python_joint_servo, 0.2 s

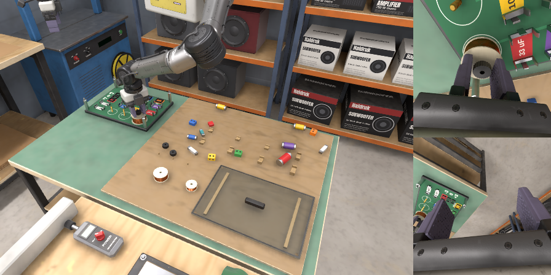R joints 87 73 -87 121 -90 91 -97, 420 -360 298, 0 1 -100, -57 -82 -1, 94. L joints 76 32 -111 105 69 -66 -29, 442 125 62, 0 0 -100, -95 33 0, 29. Torso joints 511. Base. Camera 1029 918 744, -60 -46 -66, -60 80 0
right.servo_j([1.526, 1.273, -1.513, 2.115, -1.571, 1.585, -1.699])
right.gripper.move(0.094)
left.servo_j([1.324, 0.560, -1.945, 1.833, 1.209, -1.152, -0.512])
left.gripper.move(0.029)
torso.move(0.511)
base.move(0.000, 0.000, 0.000)

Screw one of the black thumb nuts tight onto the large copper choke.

right.servo_j([1.528, 1.273, -1.511, 2.115, -1.568, 1.588, -1.699])
left.servo_j([1.283, 0.573, -1.886, 1.834, 1.189, -1.196, -0.021])
torso.move(0.510)
